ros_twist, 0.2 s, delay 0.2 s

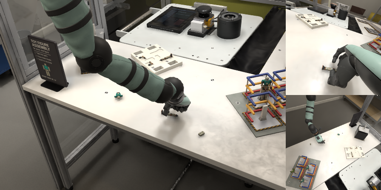R 380 -100 21, -6 34 -94, 99 -7 -9, 12, tips 16 27 108, 23 65 109, 5 44 74, -11 40 67, -27 37 60. Base. Camera -482 -626 847, 65 49 -59, 55 -83 -8

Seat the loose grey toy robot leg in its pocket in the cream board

twist: {linear: {x: 0.002, y: 0.002, z: -0.041}, angular: {x: 0.00, y: 0.00, z: 0.00}}
gripper: {position: 0.008}
thumb: {thumb_x: 0.000, thumb_y: 0.007, thumb_z: 0.000}
index: {index_x: 0.000, index_y: -0.005, index_z: 0.000}
middle: {middle_x: 0.000, middle_y: -0.005, middle_z: 0.003}
ring: {ring_x: 0.000, ring_y: 0.000, ring_z: -0.005}
little: {little_x: 0.000, little_y: 0.000, little_z: 0.000}
cmd_vel: {linear: {x: 0.000, y: 0.000}, angular: {z: 0.00}}
